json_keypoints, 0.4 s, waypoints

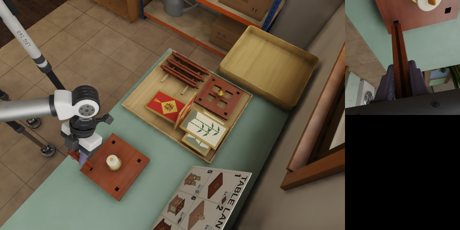R 761 94 166, 14 -48 -87, 96 29 0, 22. Base. Camera 1081 175 875, -33 31 -89, 62 78 4
{"arm": {"points": [743.4, 151.1, 270.2, 740.8, 87.7, 166.3, 780.7, 100.0, 166.2]}, "base": [0.0, 0.0, 0.000]}

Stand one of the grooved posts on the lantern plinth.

{"arm": {"points": [744.0, 151.4, 253.4, 751.8, 91.2, 149.4, 770.9, 97.1, 149.4]}}
